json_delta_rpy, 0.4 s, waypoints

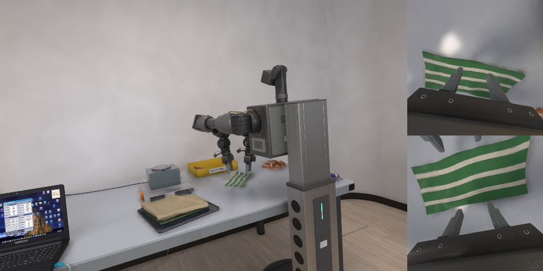R 416 22 67, 11 10 -99, 67 -74 0, 56. L 516 112 66, -10 -10 -99, 67 -74 0, 56. Base. Camera -990 899 545, 92 -37 -12, -38 -92 -11

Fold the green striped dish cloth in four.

{"right": {"position": {"x": 0.4, "y": -0.2, "z": -29.8}}, "left": {"position": {"x": -0.3, "y": 0.3, "z": -29.7}}, "base": {"forward": 0.1, "left": 0.0, "turn_left": 0.0}}
